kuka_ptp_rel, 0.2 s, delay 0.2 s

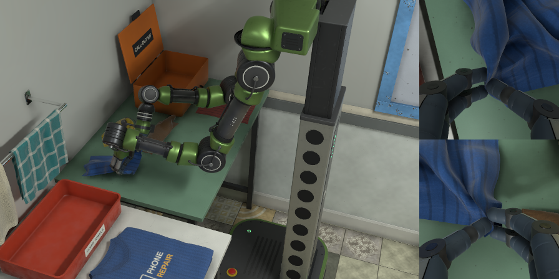R joints -33 26 75 33 -82 99, 566 145 62, 23 1 -97, 34 -94 7, 0, tips 0 -6 141, 12 7 143, -12 6 144. L joints 16 15 92 41 -112 68, 571 284 63, 24 -1 -97, -26 -96 -5, 0, tips 0 5 141, 12 -8 145, -12 -8 144. Torso joints 630. Base. Camera -278 1647 1401, 27 -75 -60, -94 -34 1

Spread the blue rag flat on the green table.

R: PTP_REL {A1 -1.64, A2 -3.69, A3 6.09, A4 -2.76, A5 3.09, A6 3.48}
L: PTP_REL {A1 1.34, A2 -3.96, A3 5.69, A4 1.77, A5 2.22, A6 0.51}
